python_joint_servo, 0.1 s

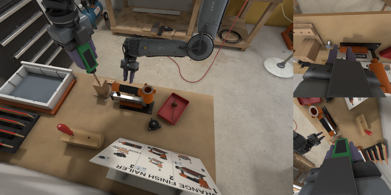R joints 119 28 -116 115 -69 18 104, 431 -128 1238, 0 0 -100, 94 -34 0, 46. L joints 34 4 -102 93 -43 -78 -46, 225 -96 893, 40 -9 -91, 23 97 0, 30. Torso joints 627. Base. Camera 717 141 1544, -51 -13 -85, -22 98 -2
right.servo_j([2.069, 0.496, -2.022, 2.003, -1.207, 0.314, 1.815])
right.gripper.move(0.046)
left.servo_j([0.595, 0.078, -1.786, 1.627, -0.759, -1.370, -0.802])
left.gripper.move(0.030)
torso.move(0.627)
base.move(0.000, 0.000, 0.000)

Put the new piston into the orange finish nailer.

right.servo_j([2.070, 0.496, -2.020, 2.003, -1.207, 0.316, 1.815])
right.gripper.move(0.036)
left.servo_j([0.621, -0.033, -1.818, 1.478, -0.714, -1.301, -0.822])
